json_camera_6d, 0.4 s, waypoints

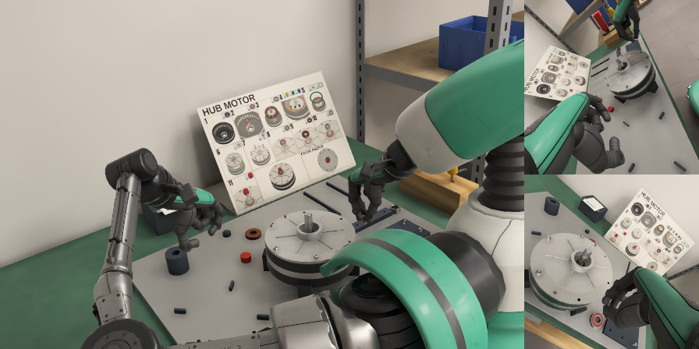R 210 82 1076, 7 87 49, -57 -37 74, 0, tips 15 39 124, 24 53 125, 6 55 125, -10 41 62, -21 40 57. L -107 124 973, 10 88 46, -62 42 -67, 16, tips 17 -25 106, 17 -69 108, 6 -44 74, -10 -40 66, -21 -39 60. Base. Camera 742, -9 -88 -46
{"right": {"position": [0.210, 0.082, 1.076], "rotation": [-0.819, 0.330, -0.469, -0.570, -0.367, 0.736], "gripper": 0.000, "thumb": [0.015, 0.039, 0.124], "index": [0.024, 0.053, 0.125], "middle": [0.006, 0.055, 0.125], "ring": [-0.010, 0.041, 0.062], "little": [-0.021, 0.040, 0.057]}, "left": {"position": [-0.107, 0.124, 0.973], "rotation": [0.782, 0.218, -0.584, -0.616, 0.417, -0.669], "gripper": 0.016, "thumb": [0.017, -0.025, 0.106], "index": [0.017, -0.069, 0.108], "middle": [0.006, -0.044, 0.074], "ring": [-0.010, -0.040, 0.066], "little": [-0.021, -0.039, 0.060]}, "base": [0.000, 0.000, 0.000]}

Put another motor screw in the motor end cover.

{"right": {"position": [0.175, 0.104, 1.056], "rotation": [-0.874, 0.293, -0.388, -0.480, -0.399, 0.781], "gripper": 0.000, "thumb": [0.015, 0.042, 0.124], "index": [0.023, 0.052, 0.125], "middle": [0.006, 0.053, 0.125], "ring": [-0.010, 0.041, 0.062], "little": [-0.021, 0.039, 0.057]}, "left": {"position": [-0.107, 0.124, 0.973], "rotation": [0.782, 0.218, -0.584, -0.616, 0.418, -0.668], "gripper": 0.016, "thumb": [0.017, -0.025, 0.106], "index": [0.017, -0.069, 0.108], "middle": [0.006, -0.044, 0.074], "ring": [-0.010, -0.040, 0.066], "little": [-0.021, -0.039, 0.060]}, "base": [0.000, 0.000, 0.000]}
